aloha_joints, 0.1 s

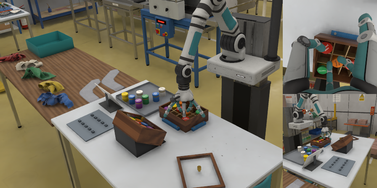R joints 2 25 126 10 24 129, 497 5 82, 9 6 -99, -75 -65 -11, 44, tips 0 -31 133, 102 -33 138, 17 24 132, -18 23 133, -101 -33 139. Torso joints 758. Base. Camera 1601 1039 1044, -55 -69 -48, -74 66 -10
[0.030, 0.436, 2.206, 0.170, 0.412, 2.250, 0.28, 0.000, -0.031, 0.133, 0.102, -0.033, 0.138, 0.017, 0.024, 0.132, -0.018, 0.023, 0.133, -0.101, -0.033, 0.139, 0.758, 0.000, 0.000, 0.000]

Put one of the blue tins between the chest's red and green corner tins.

[0.129, 0.403, 2.223, 0.152, 0.453, 2.055, 0.29, 0.000, -0.031, 0.133, 0.109, -0.036, 0.132, 0.019, 0.025, 0.132, -0.018, 0.025, 0.133, -0.111, -0.036, 0.131, 0.758, 0.000, 0.000, 0.000]
